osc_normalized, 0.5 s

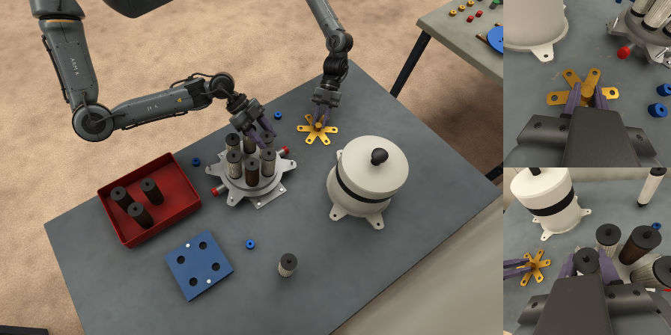R 509 21 157, 77 17 -61, 22 -98 0, 42. L 516 266 30, 44 -69 -57, -84 -54 0, 25. Base. Camera 913 -360 994, -38 30 -88, 63 78 -1

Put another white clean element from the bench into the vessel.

[0.000, -0.001, 0.002, 0.000, 0.000, 0.000, -0.22, 0.000, 0.000, 0.000, 0.000, 0.000, 0.000, 1.00, 0.000, 0.000, 0.000]
